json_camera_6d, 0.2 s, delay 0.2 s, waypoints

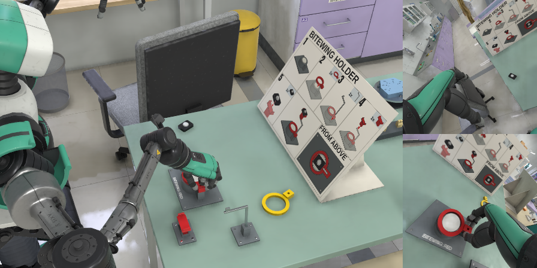R -1 129 1209, -2 73 68, 96 -18 22, 14, tips 15 32 124, 24 61 125, 6 61 125, -10 43 56, -22 42 51. L -221 -341 1310, 0 75 67, -91 27 -31, 96, tips 15 12 123, 21 -106 124, 4 -106 125, -13 -107 122, -28 -104 102. Base. Camera 955, 0 -75 -67
{"right": {"position": [-0.001, 0.129, 1.209], "rotation": [-0.281, -0.660, 0.697, 0.960, -0.181, 0.215], "gripper": 0.014, "thumb": [0.015, 0.032, 0.124], "index": [0.024, 0.061, 0.125], "middle": [0.006, 0.061, 0.125], "ring": [-0.010, 0.043, 0.056], "little": [-0.022, 0.042, 0.051]}, "left": {"position": [-0.221, -0.341, 1.310], "rotation": [0.412, 0.608, -0.678, -0.911, 0.273, -0.308], "gripper": 0.096, "thumb": [0.015, 0.012, 0.123], "index": [0.021, -0.106, 0.124], "middle": [0.004, -0.106, 0.125], "ring": [-0.013, -0.107, 0.122], "little": [-0.028, -0.104, 0.102]}, "base": [0.000, 0.000, 0.000]}

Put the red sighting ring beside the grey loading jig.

{"right": {"position": [-0.002, 0.130, 1.210], "rotation": [-0.281, -0.654, 0.703, 0.960, -0.180, 0.217], "gripper": 0.019, "thumb": [0.014, 0.029, 0.125], "index": [0.024, 0.063, 0.126], "middle": [0.006, 0.064, 0.125], "ring": [-0.010, 0.043, 0.056], "little": [-0.022, 0.042, 0.050]}, "left": {"position": [-0.220, -0.341, 1.311], "rotation": [0.412, 0.609, -0.678, -0.911, 0.273, -0.308], "gripper": 0.096, "thumb": [0.015, 0.012, 0.123], "index": [0.021, -0.106, 0.124], "middle": [0.004, -0.106, 0.125], "ring": [-0.013, -0.107, 0.122], "little": [-0.028, -0.104, 0.102]}, "base": [0.000, 0.000, 0.001]}
